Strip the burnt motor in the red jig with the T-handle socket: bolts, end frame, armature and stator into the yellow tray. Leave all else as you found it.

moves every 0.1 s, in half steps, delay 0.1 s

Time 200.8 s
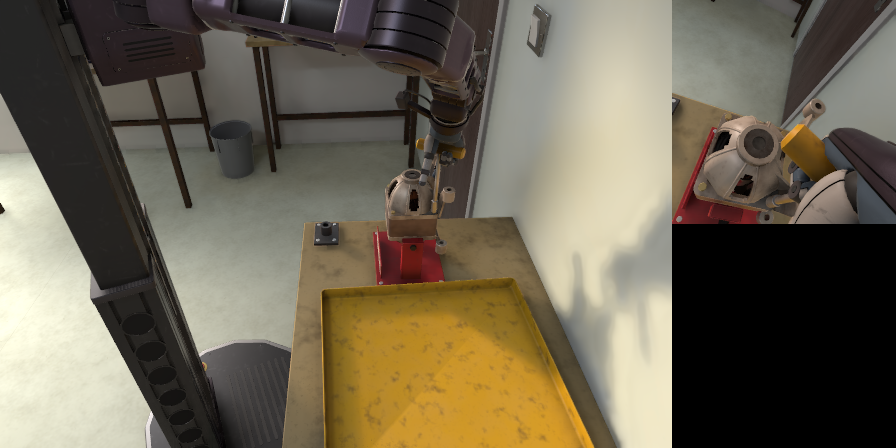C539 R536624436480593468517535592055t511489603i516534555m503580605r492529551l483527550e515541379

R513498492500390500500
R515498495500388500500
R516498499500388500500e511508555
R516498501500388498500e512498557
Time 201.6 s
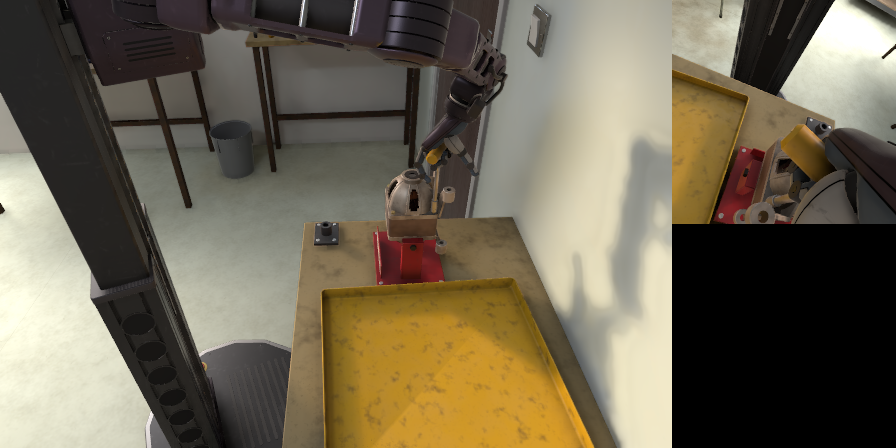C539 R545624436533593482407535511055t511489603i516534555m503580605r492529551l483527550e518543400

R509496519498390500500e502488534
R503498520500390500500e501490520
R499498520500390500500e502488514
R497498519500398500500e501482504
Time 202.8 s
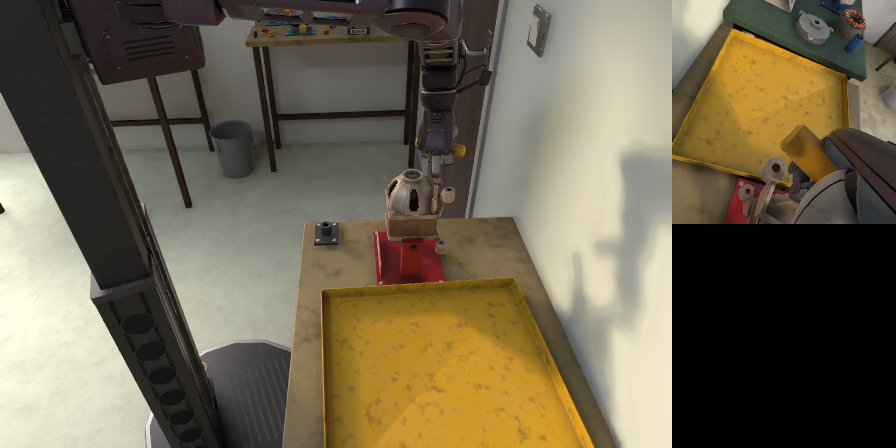C539 R546623444525593528470535411055t511489603i516534555m503580605r492529551l483527550e519537404

hold
hold
R498498500500514500500
R499498496500532500500
R500498490500560500500
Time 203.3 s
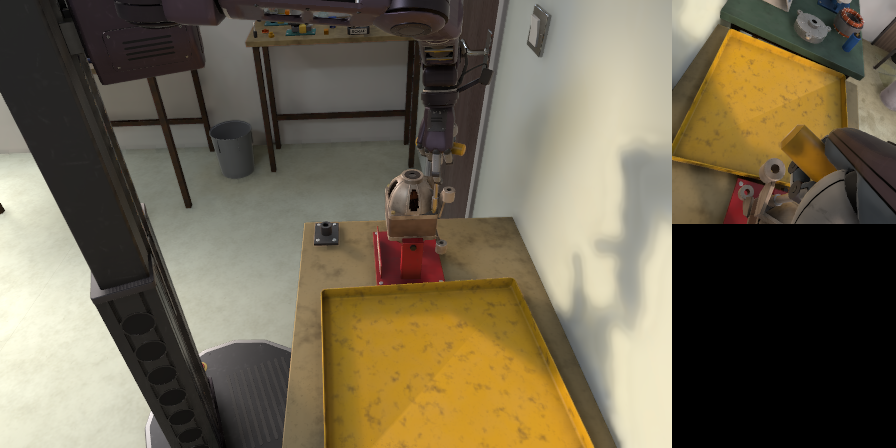C539 R546622444527593526464535414055t511489603i516534555m503580605r492529551l483527550e519538405

R500498486500584500500e498508502
R497498482500602500500e501504504
R495498483500612500500e500498498
R493498481500618500500e500502486
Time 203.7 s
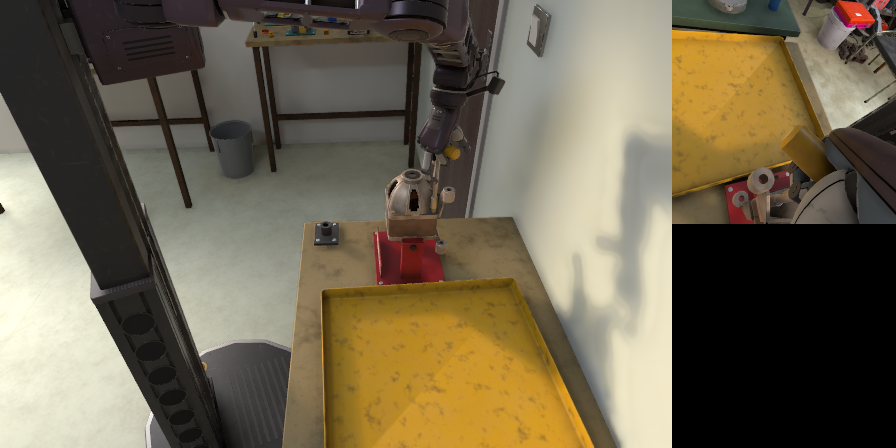C539 R547623440537593505419535453055t511489603i516534555m503580605r492529551l483527550e519539405

R489498482500618500500e500502474
R483498485500616500500e499508460
R480498489500616500500e495506446
R477498494500616500500e494500444
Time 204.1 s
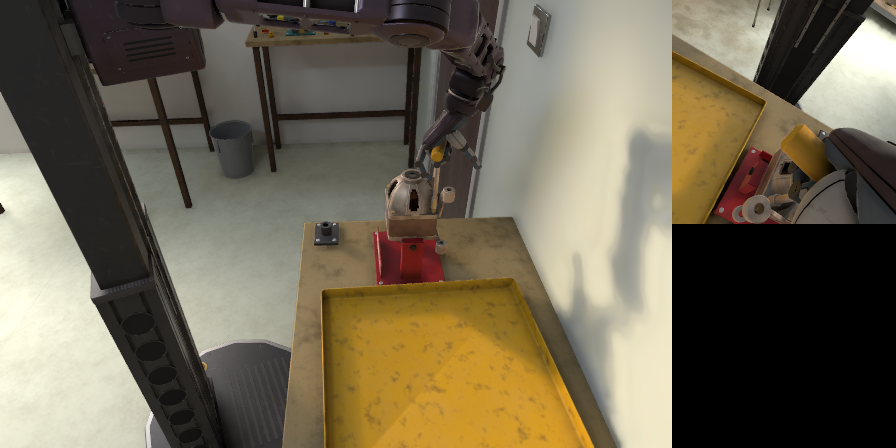C539 R545622436528593475412535532055t511489603i516534555m503580605r492529551l483527550e518540397

R475498496500616500500e495486446
R476498502502616500500e492480444
R477498506502616500500
R479498510500610500500e490488453
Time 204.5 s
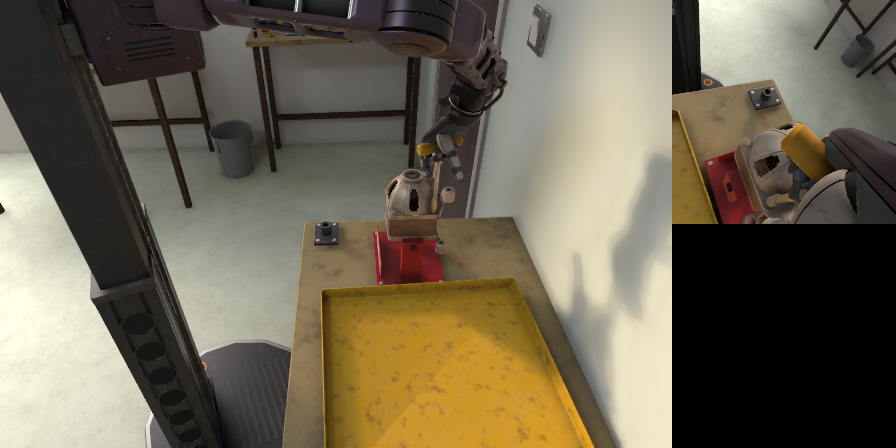C539 R539623435500593463467535588055t511489603i516534555m503580605r492529551l483527550e517536386

R482498511500598500500e489500457
R488498510502572500500e490504467
R491498508502546500500
R495500505500524500500
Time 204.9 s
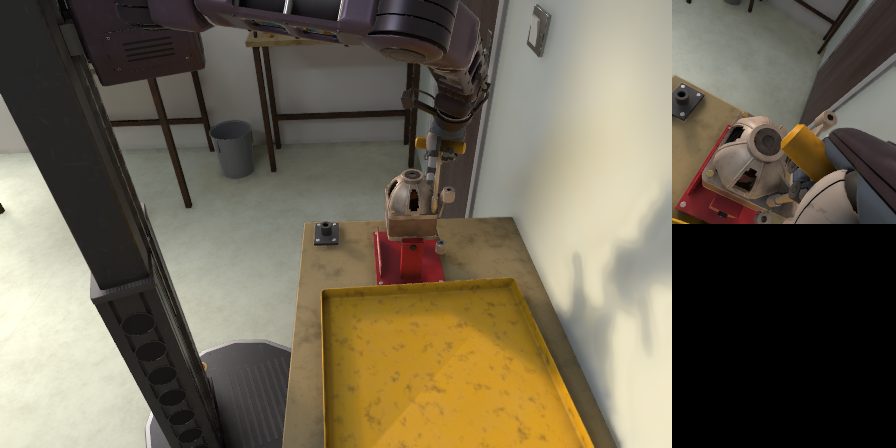C539 R536623437478593471525535590055t511489603i516534555m503580605r492529551l483527550e515536380

hold
R498500502
R498502500
R496504501
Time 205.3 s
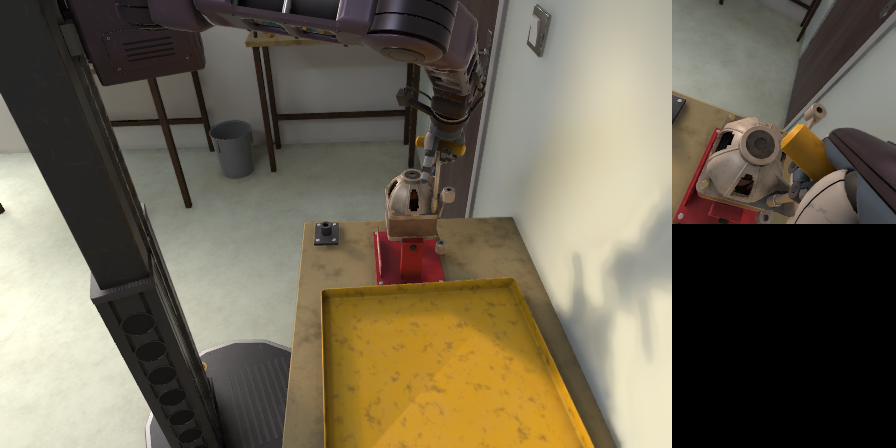C539 R535623437476593472531535589055t511489603i516534555m503580605r492529551l483527550e515536380

R496506503
hold
hold
R498498500
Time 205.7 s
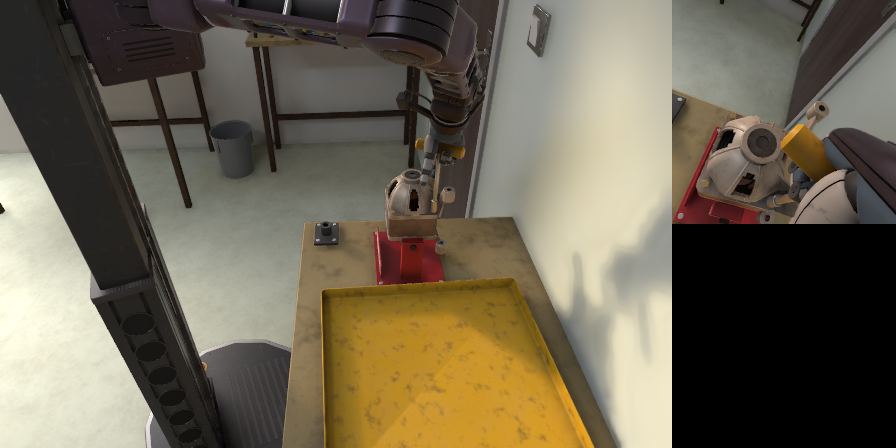C539 R535624437476593472531535589055t511489603i516534555m503580605r492529551l483527550e515537380

hold
R498498500500498500500
R498498500500486500500
R500498498500468500500
R505498493500440500500
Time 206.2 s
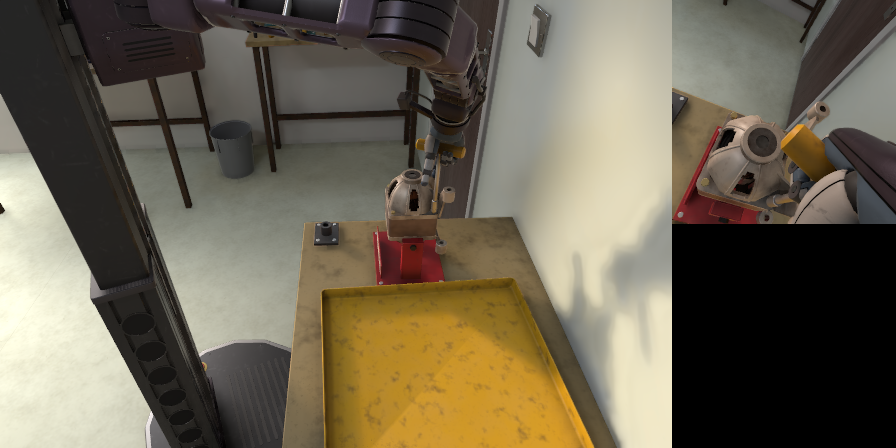C539 R536624437478593470524535591055t511489603i516534555m503580605r492529551l483527550e515538380

R508498490500414500500
R513498492500396500500e506520534
R515498495500386500500e511514551
R518498501500382500500e510512557
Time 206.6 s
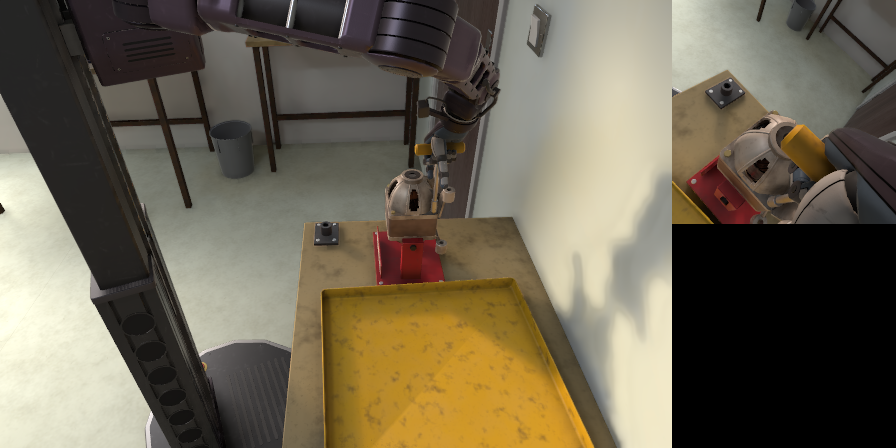C539 R539624434500593463464535587055t511489603i516534555m503580605r492529551l483527550e517542387

R517498503500380500500e508512556
R515498507500382498500e505506552
R516498511500380498500e506492556
R513498514500382498500e507484552
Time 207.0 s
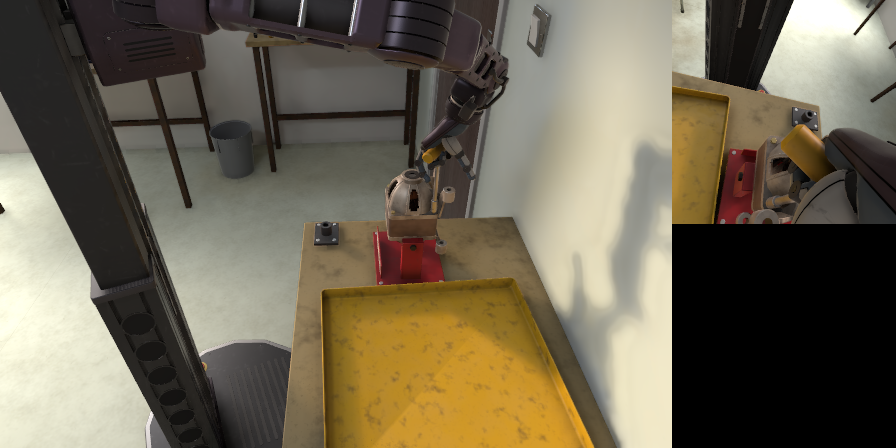C539 R544624436529593477411535528055t511489603i516534555m503580605r492529551l483527550e518543399

R509496519500380500500e505486542
R505496519498380500500e503490528
R501498520500382500500e503490516
R497498521500390500500e501482504
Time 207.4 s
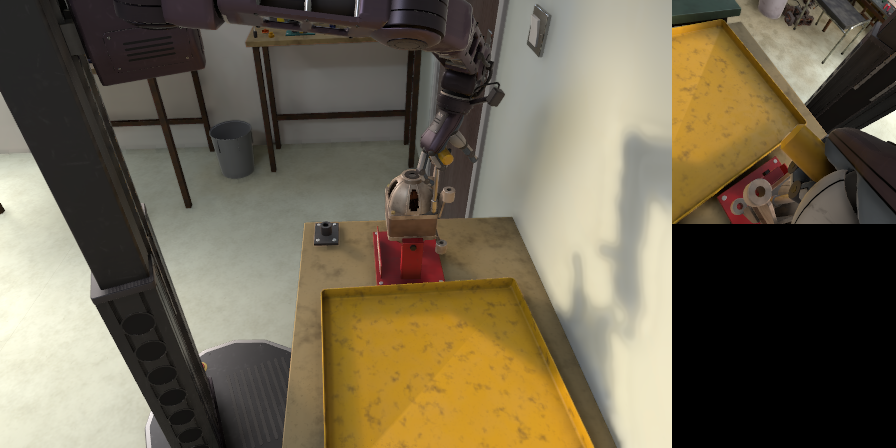C539 R547624440537593507422535448055t511489603i516534555m503580605r492529551l483527550e518540405

R495498517500404500500e502484502
R492498514500428500500
R493496509500454500500
R495494505500478500500
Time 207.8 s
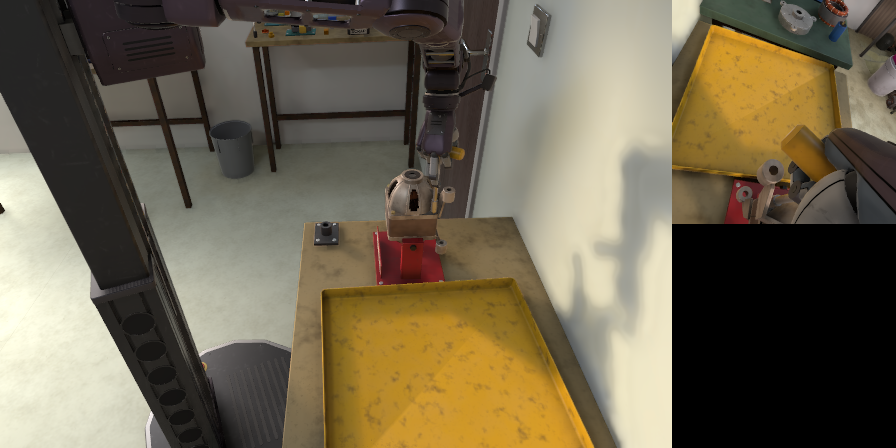C539 R546624444525593527468535412055t511489603i516534555m503580605r492529551l483527550e519537405

R496492503
R498492500
R498492500
hold
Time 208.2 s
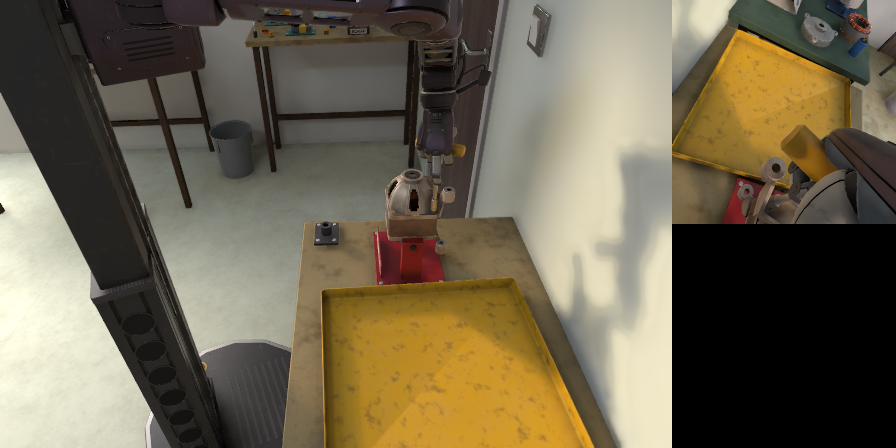C539 R546623444524593529473535410055t511489603i516534555m503580605r492529551l483527550e519537404

R496496501
hold
hold
R500492500500514500500
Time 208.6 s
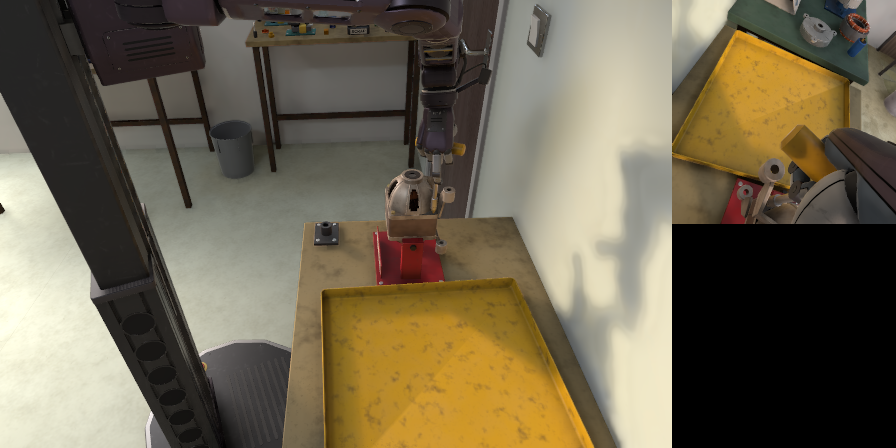C539 R546622444524593529473535410055t511489603i516534555m503580605r492529551l483527550e519536404

R500484498500532500500
R501474492500558500500e500484502
R502464486500582500500e503476506
R499456484500600500500e501472494
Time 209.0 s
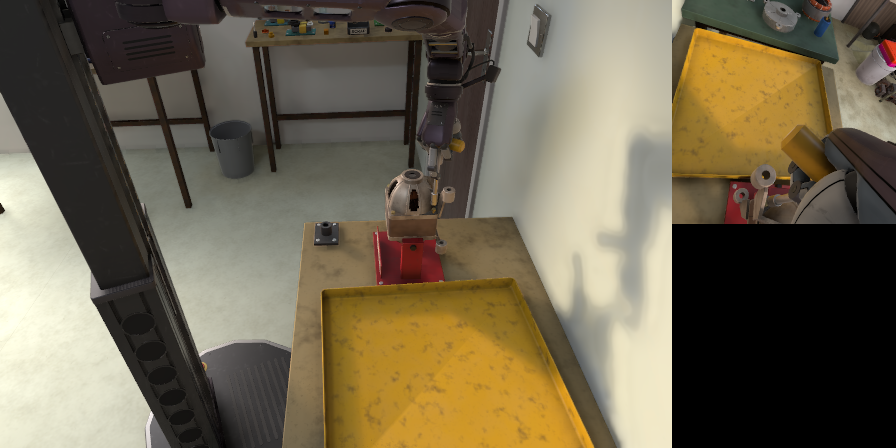C539 R547618442533593517439535429055t511489603i516534555m503580605r492529551l483527550e519533405

R495452483498610500500e501482484
R489452482498612500500e501480471
R483458483500614500500e497484460
R473466486500616500500
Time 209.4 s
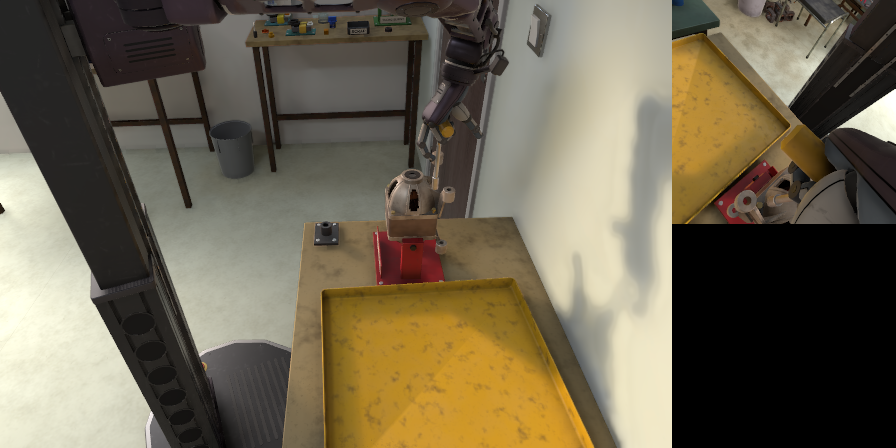C539 R545608437535593487406535496055t511489603i516534555m503580605r492529551l483527550e519529399

R459476489500616500500
R448488493500614500500e491486437
R442494496500616500500e487480435
R439498500500618500500e482482432
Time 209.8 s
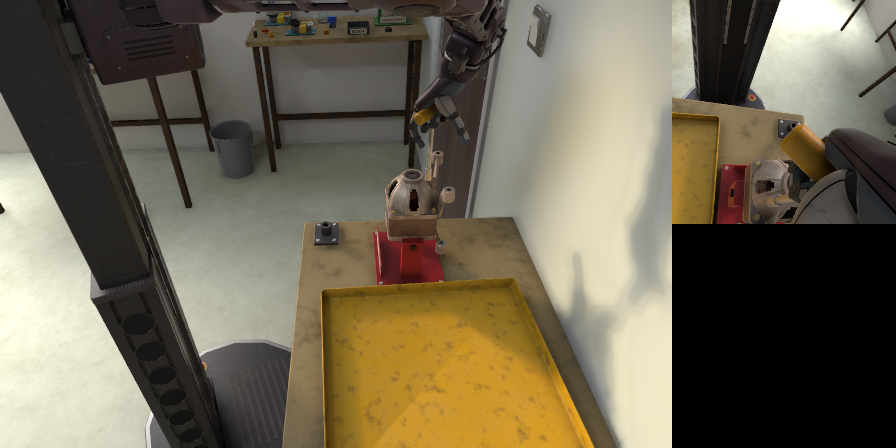C539 R535605434514593465436535568055t511489603i516534555m503580605r492529551l483527550e517525386

R438500505500616500500e480498432
R443498510502610500500
R447498513502604500500
R450500515500602502500e486498466
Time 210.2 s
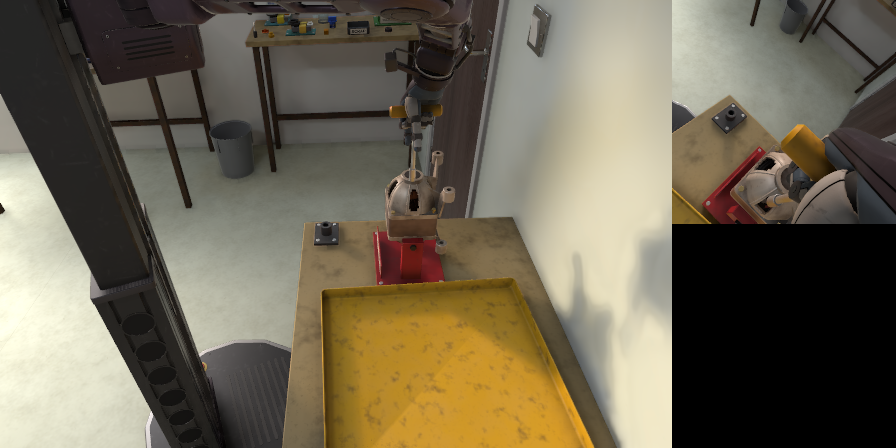C539 R523605436485593466505535594055t511489603i516534555m503580605r492529551l483527550e513523374

R454502518500600502500e483538458
R463508519502604500500
R475516519500610500500
R486524523500616500500
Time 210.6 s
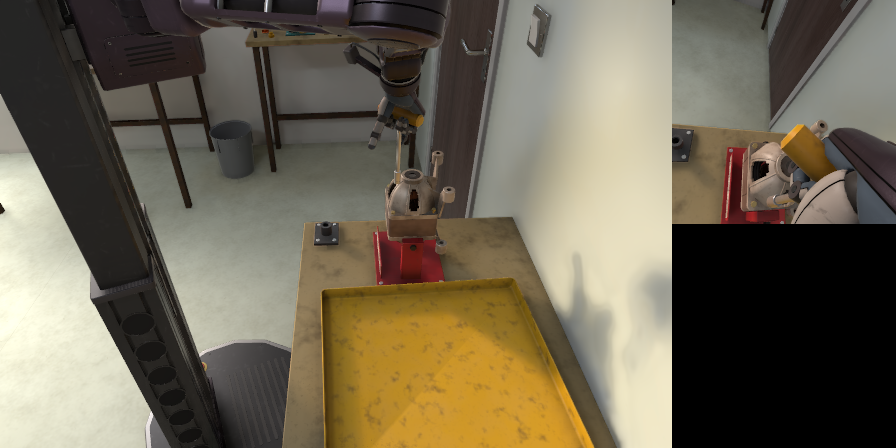C539 R514607440465593486568535565055t511489603i516534555m503580605r492529551l483527550e511530369

R496538525500618498500e506568521
R506542523502614498500e505570530
R509540517502606498500e509548541
R508534511500586498500e514520548
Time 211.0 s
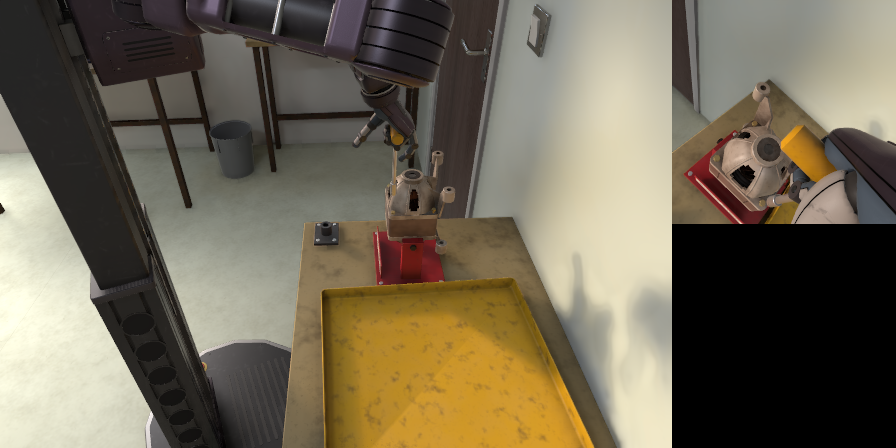C539 R515615445467593516594535494055t511489603i516534555m503580605r492529551l483527550e513542376

R506522509500560500500e515496540
R503512506500534500500e510490525
R500504502500516498500
hold
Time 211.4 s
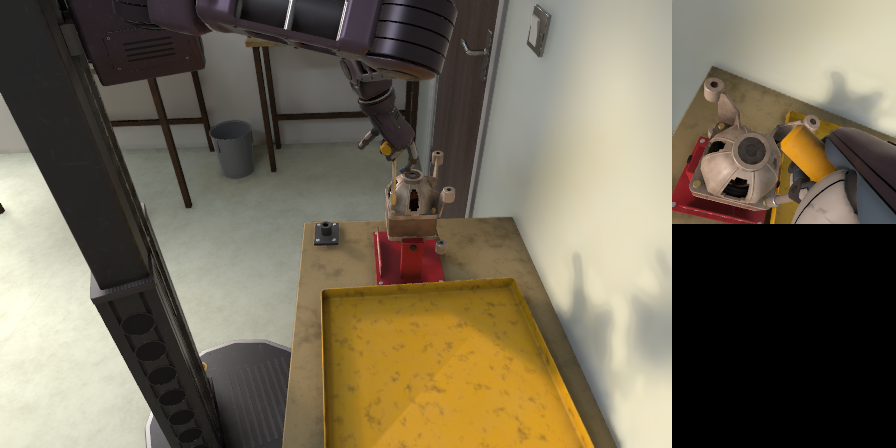C539 R517619446473593526588534466055t511489603i516534555m503580605r492529551l483527550e515542382

hold
hold
R498502502
R498508502
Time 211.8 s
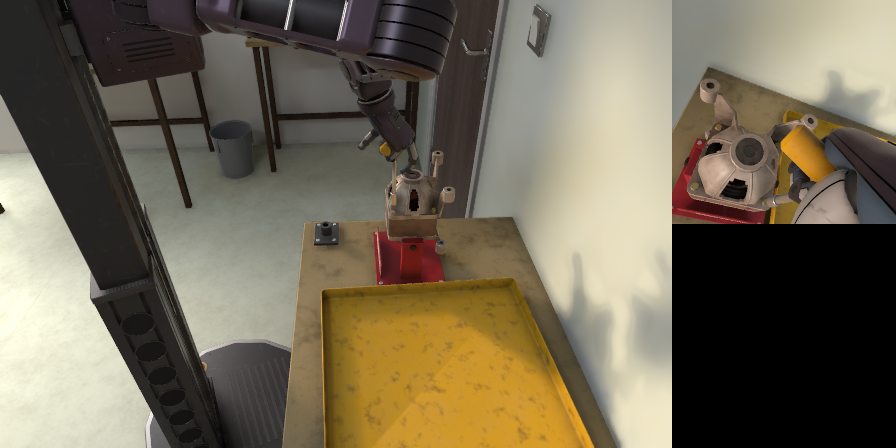C539 R517619446474593526588534466055t511489603i516534555m503580605r492529551l483527550e515542382

R498516502
R498520500
R498516500
R498512500
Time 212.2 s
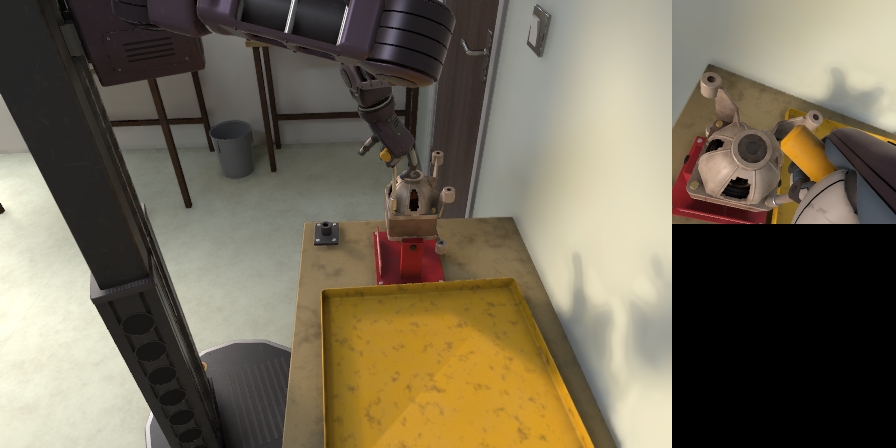C539 R517623446474593526588534466055t511489603i516534555m503580605r492529551l483527550e515545383

R496506503
R496502503
R498502502
R498504500
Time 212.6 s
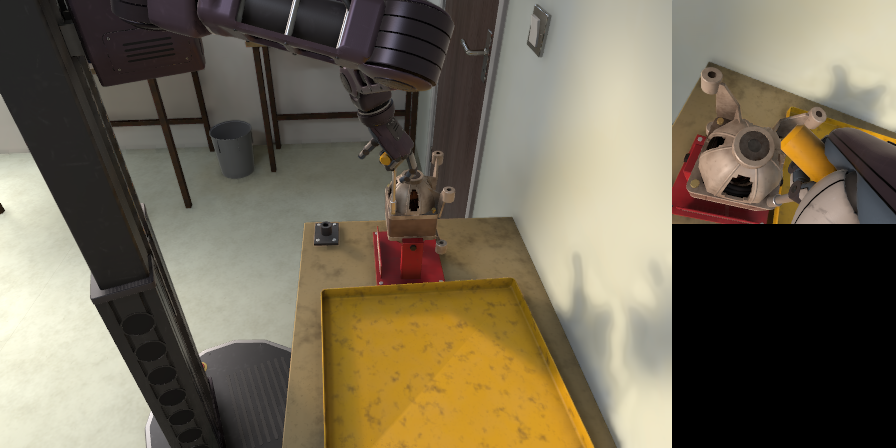C539 R517624446474593526588534466055t511489603i516534555m503580605r492529551l483527550e515546383

R498504500
hold
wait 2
R498500500500498500500
R496500501500494500500
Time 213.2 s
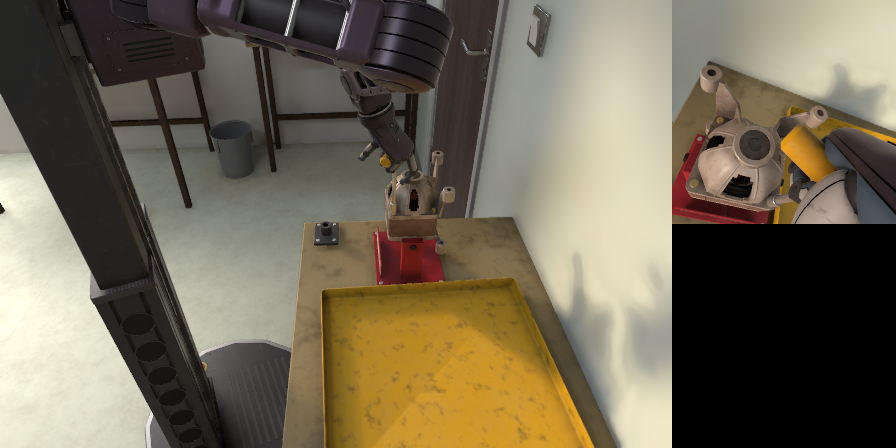C539 R517625446474593526588534466055t511489603i516534555m503580605r492529551l483527550e515546383

R496500499500486500500
R494500499500476500500
R494500499498468500500e501486494
R493500497498464500500i501501498
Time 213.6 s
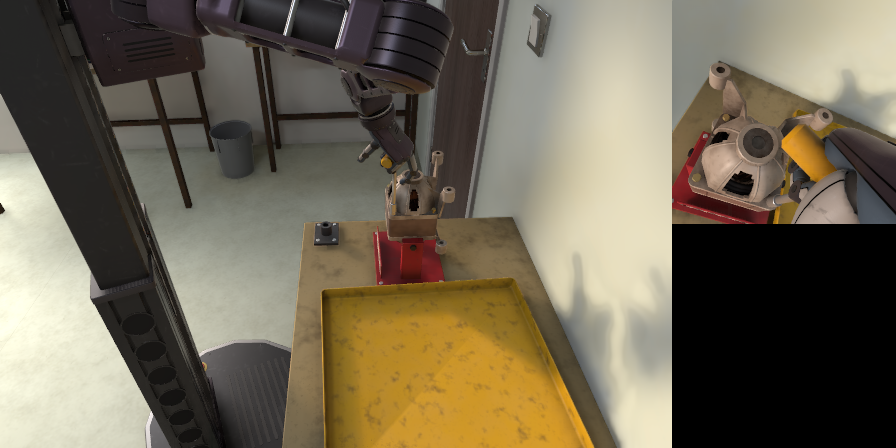C539 R516625446471593522591534477055t511489603i517534555m503580605r492529551l484527550e515545382

R493500497500460500500i502502497r499503498
R491500495500456500500
R491500495500452500500i501501495r498503498
R493500495500448500500i499501495e501478492
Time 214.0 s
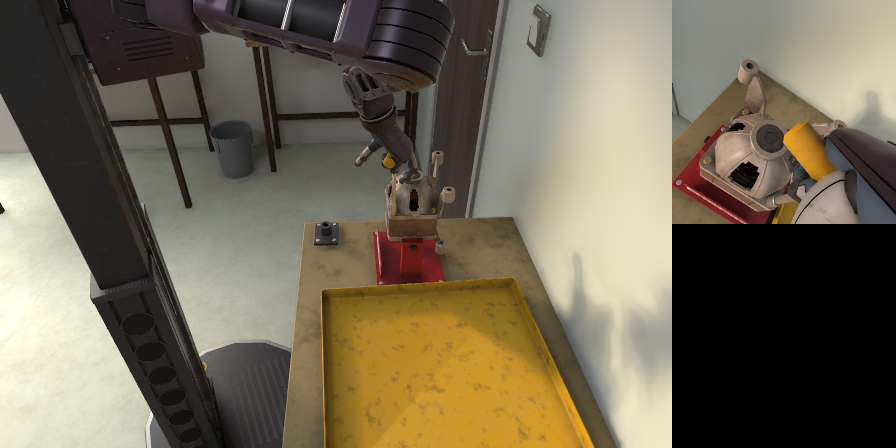C539 R515625445466593514594534501055t511489603i518535555m503580605r492528552l484526551e514542379

R494500491500440500500i498501495r498503498e497482484
R494500489498428500500e494488479
R496500487498410500500e494486477
R497500484500396500500i501503499r501503497e501472494
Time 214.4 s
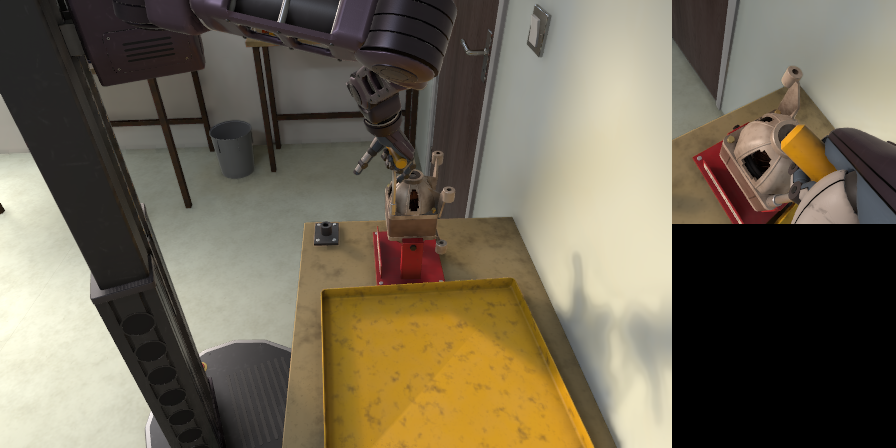C539 R514625442463593496583535544055t511489603i516533554m503580605r491529551l483527550e514539376

R499500484500396500500i502504500r502503497e508460511
R504500485500400500500i502504500r503503497
R508500486498404500500e511470529
R510500490498410500500i500503497e501508506
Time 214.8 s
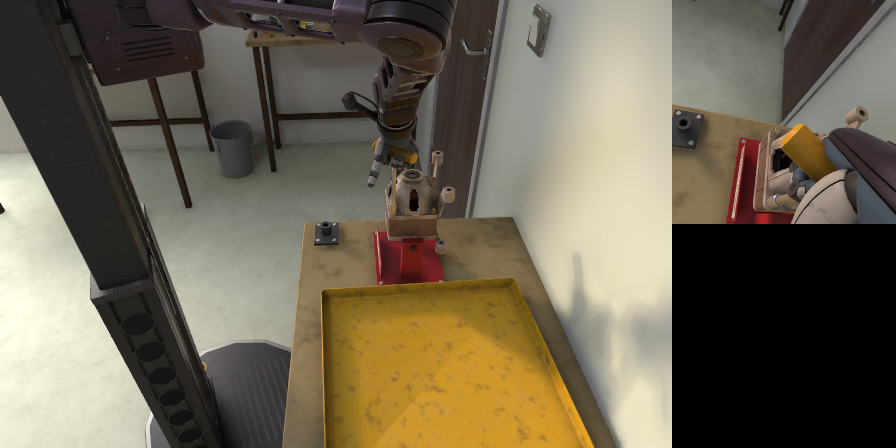C539 R515625437476593472531534589055t511489603i518535556m503580605r494529551l484527550e516531380

R510500490498410500500i499502496r498503498e494538487
R512500490500402500500e498536500
R515498491500392500500
R516498499498384500500
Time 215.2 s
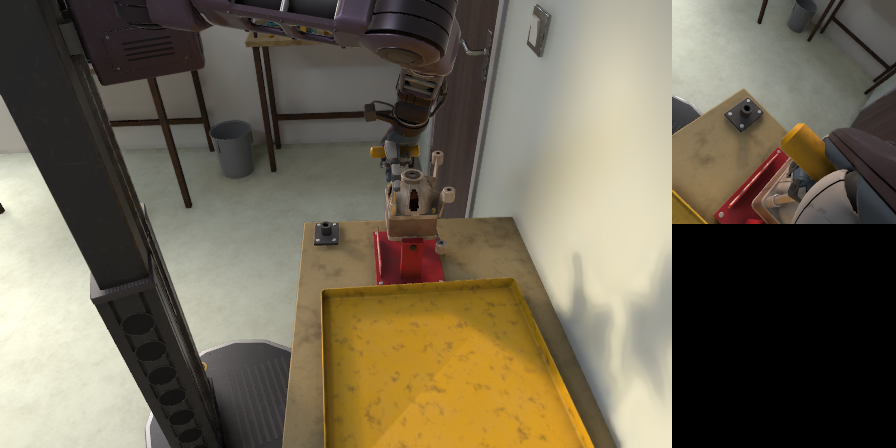C539 R519625434500593463467535588055t511489603i517535555m503580605r492530551l484527550e516538381

R517498505498384500500
R518498509500384500500e511506553
R516498509500384500500e509500551
R513498514500384500500e509496551
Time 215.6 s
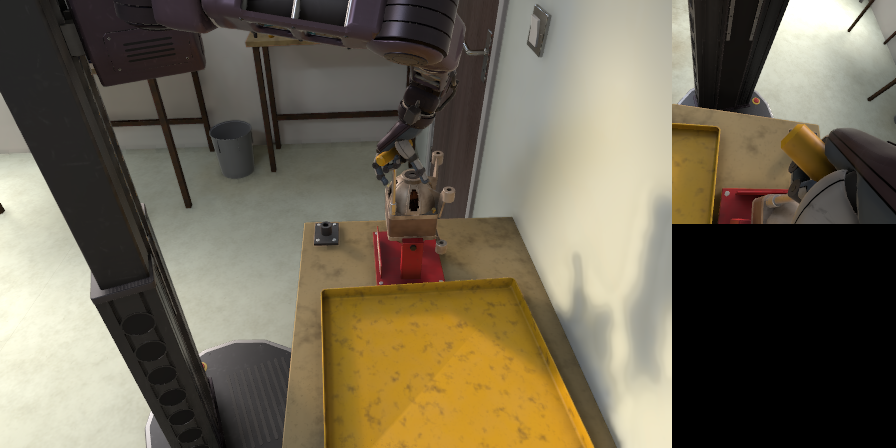C539 R524625436527593475412535533055t511489603i517535555m503580605r492530551l484527550e518539391

R509498517500384500500e507492550
R505498519500384500500e506482548
R504498522500384498500e504484544
R498498523498384498500e502488534
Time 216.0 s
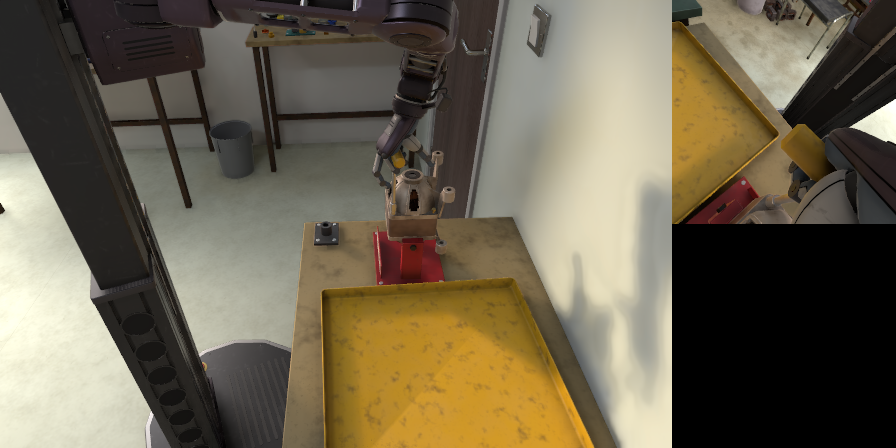C539 R526625440537593504418535455055t511489603i517534555m503580605r492529551l484527550e519537401

R494498521500386500500e502484522
R489498518500386500500e501484518
R485496517500388500500e501486504
R484498515498396500500e501490494
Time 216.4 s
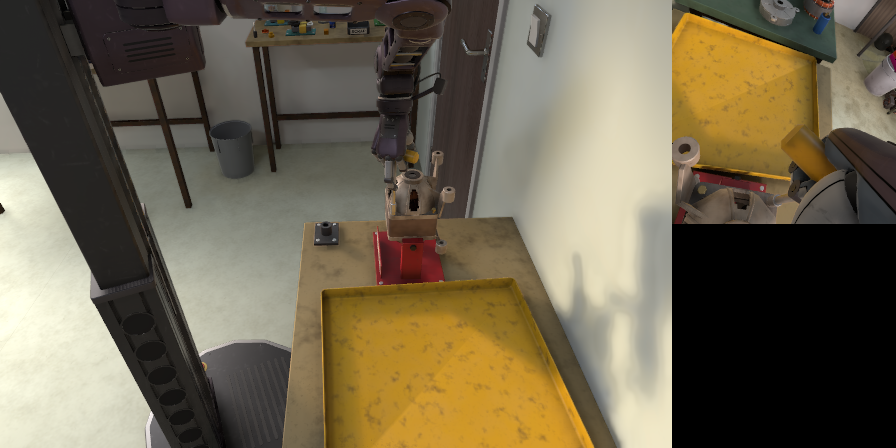C539 R525625445522593531480535408055t511489603i517535555m503580605r492530551l484527550e519533405

R484500511498406500500e501484496
R485498509500428500500
R489496506500454500500
R494494501500478500500e495440554
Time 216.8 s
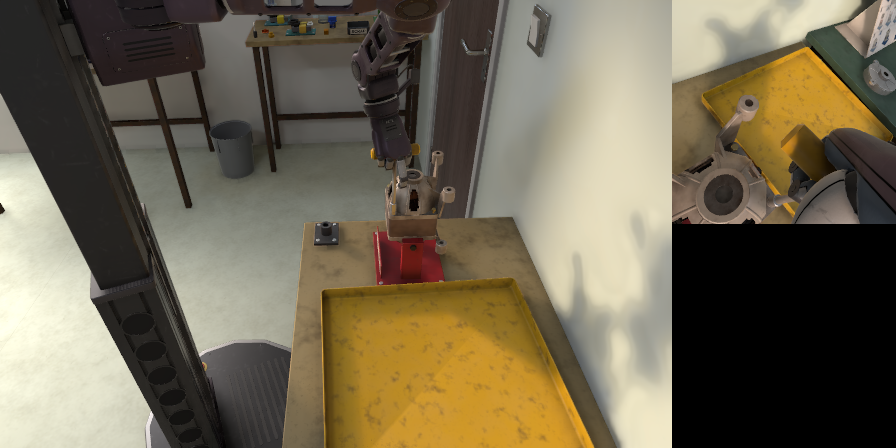C539 R521625447500593537537535414055t511489603i517535555m503580605r492530551l484527550e519529407

R498492500
R498490502
R498492500
R498494498
